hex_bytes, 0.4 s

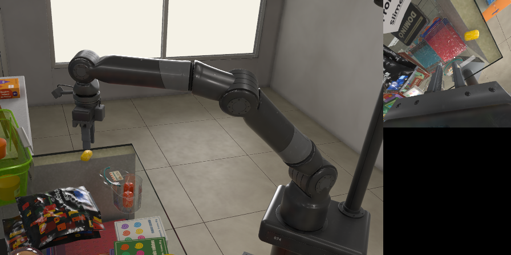R -244 604 1018, 0 100 1, 9 -1 100, 25. Camera 1722, 4 47 88, 100 -8 0

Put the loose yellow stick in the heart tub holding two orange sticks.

86091D83D9B27D3ADD88B
